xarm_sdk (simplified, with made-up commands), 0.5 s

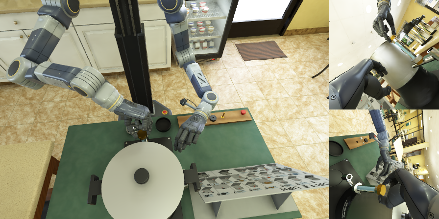R 542 54 284, 49 7 -87, -15 99 -1, 16, tips 13 25 124, 16 68 125, 7 44 64, -10 41 57, -21 40 52. L 566 193 187, 69 -39 -61, -41 48 -78, 35, tips 15 -21 124, 24 -71 126, 7 -72 125, -10 -40 66, -21 -39 60. Base. Camera 830 113 807, -59 4 -81, 10 100 -2
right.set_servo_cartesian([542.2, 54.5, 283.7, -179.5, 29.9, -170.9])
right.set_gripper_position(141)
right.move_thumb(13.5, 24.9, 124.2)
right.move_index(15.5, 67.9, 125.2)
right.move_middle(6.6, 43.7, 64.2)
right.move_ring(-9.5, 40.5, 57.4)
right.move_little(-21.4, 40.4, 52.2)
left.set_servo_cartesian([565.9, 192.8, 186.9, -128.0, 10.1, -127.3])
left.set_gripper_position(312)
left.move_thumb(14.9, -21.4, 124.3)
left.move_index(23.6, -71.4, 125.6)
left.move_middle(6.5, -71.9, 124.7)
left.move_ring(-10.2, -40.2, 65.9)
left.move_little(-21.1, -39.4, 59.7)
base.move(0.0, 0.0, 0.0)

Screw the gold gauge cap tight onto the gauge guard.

right.set_servo_cartesian([542.5, 58.2, 283.9, -180.3, 30.1, -222.4])
right.set_gripper_position(11)
right.move_thumb(16.8, 37.4, 121.3)
right.move_index(16.5, 57.5, 122.8)
right.move_middle(6.6, 44.7, 62.4)
right.move_ring(-10.2, 42.7, 55.7)
right.move_little(-21.7, 42.2, 50.6)
left.set_servo_cartesian([565.8, 192.9, 187.0, -128.1, 10.1, -127.3])
left.set_gripper_position(315)
left.move_thumb(15.1, -21.4, 124.2)
left.move_middle(6.6, -71.8, 124.8)
left.move_ring(-10.3, -40.3, 65.1)
left.move_little(-21.5, -39.3, 59.1)
base.move(-0.1, 0.0, 0.0)
